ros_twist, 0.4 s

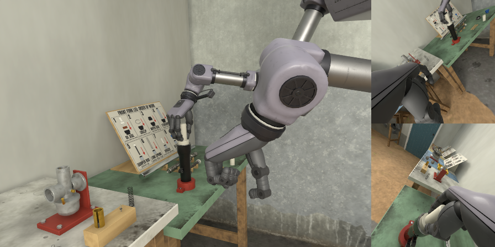R 564 -183 195, 0 4 -100, 71 71 3, 20, tips 15 25 124, 22 60 124, 5 60 123, -12 43 56, -28 40 51. L 478 328 203, -3 0 -100, -70 71 2, 30, tips 15 -16 109, 24 -77 110, 5 -43 74, -11 -40 66, -27 -38 59. Base. Camera 571 769 415, -2 -98 -18, -100 3 -6

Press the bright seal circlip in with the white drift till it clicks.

right_twist: {linear: {x: 0.000, y: 0.001, z: -0.028}, angular: {x: 0.00, y: 0.00, z: 0.00}}
right_gripper: {position: 0.005}
right_thumb: {thumb_x: 0.001, thumb_y: 0.005, thumb_z: -0.003}
right_index: {index_x: 0.000, index_y: 0.005, index_z: 0.003}
right_middle: {middle_x: 0.000, middle_y: 0.006, middle_z: 0.004}
right_ring: {ring_x: 0.000, ring_y: 0.000, ring_z: 0.000}
right_little: {little_x: 0.000, little_y: 0.000, little_z: 0.000}
left_twist: {linear: {x: 0.000, y: 0.000, z: 0.000}, angular: {x: 0.00, y: 0.00, z: 0.00}}
left_gripper: {position: 0.029}
left_thumb: {thumb_x: 0.000, thumb_y: 0.000, thumb_z: 0.000}
left_index: {index_x: 0.000, index_y: 0.000, index_z: 0.000}
left_middle: {middle_x: 0.000, middle_y: 0.000, middle_z: 0.000}
left_ring: {ring_x: 0.000, ring_y: 0.000, ring_z: 0.000}
left_little: {little_x: 0.000, little_y: 0.000, little_z: 0.000}
cmd_vel: {linear: {x: 0.000, y: 0.000}, angular: {z: 0.000}}
